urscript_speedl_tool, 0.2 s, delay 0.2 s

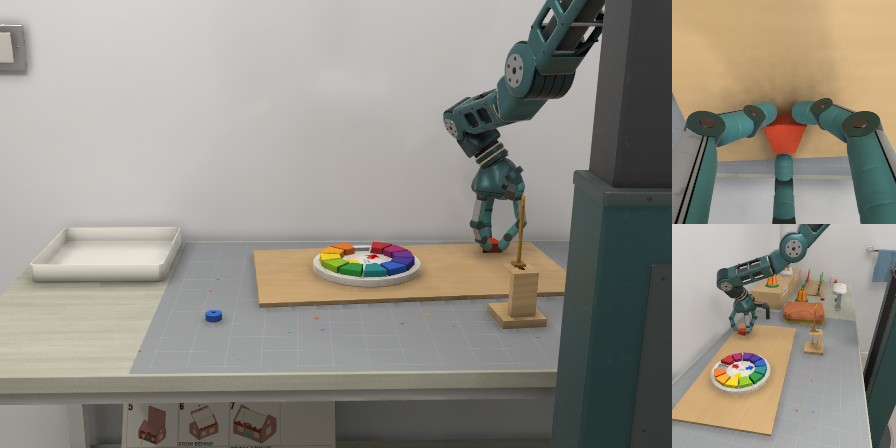R 309 463 1506, 0 100 0, -90 0 44, 39, tips 0 -16 153, 15 9 152, -44 25 153. Base. Camera 497, 0 28 96, 100 -1 0

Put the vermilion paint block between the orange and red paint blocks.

speedl(in_tool([0.000, 0.000, 0.000, 0.00, 0.00, 0.00]), a=5)
rq_move(231)
set_thumb([0.000, 0.000, 0.000])
set_index([-0.006, -0.006, 0.000])
set_middle([0.019, -0.014, 0.000])
set_base([0.000, 0.000, 0.00])
